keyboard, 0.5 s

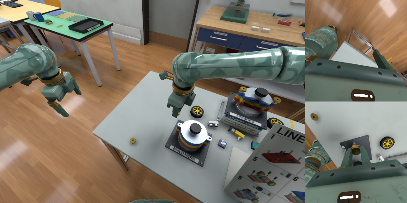R 97 421 301, 0 100 -1, 53 1 84, 24. L -340 420 347, 0 100 1, 7 -1 100, 110. Base. Head 0 50. Camera 569, 0 77 64, 100 0 0

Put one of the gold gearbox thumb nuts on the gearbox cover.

R> d13 f24 s24 q21 x24
